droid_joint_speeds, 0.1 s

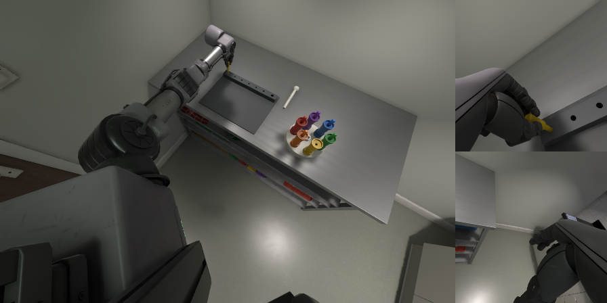R joints -9 120 130 72 -39 61, 486 -386 1225, 0 0 -100, 100 0 0, 96, tips 15 -12 123, 26 105 124, 5 106 125, -16 106 122, -40 102 103. L joints 33 51 42 36 -52 7, 475 793 964, -1 0 -100, -76 -65 1, 8, tips 15 -34 124, 21 -55 125, 5 -58 125, -11 -40 62, -27 -38 56. Torso joints 766. Base. Head 69 69. Camera 180 52 1613, 13 34 -93, 93 -36 0

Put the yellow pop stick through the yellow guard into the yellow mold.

[0.00, 0.00, 0.00, 0.00, 0.00, 0.00, 0.00, 0.000, 0.000, 0.000, 0.000, 0.000, 0.000, 0.000, 0.000, 0.000, 0.000, 0.000, 0.000, 0.000, 0.000, 0.000, 0.00, 0.00, 0.00, 0.00, 0.00, 0.00, 1.00, 0.000, 0.000, 0.000, 0.000, 0.000, 0.000, 0.000, 0.000, 0.000, 0.000, 0.000, -0.016, 0.000, 0.000, 0.000, 0.000, 0.000, 0.000, 0.00, 0.00, 0.00]
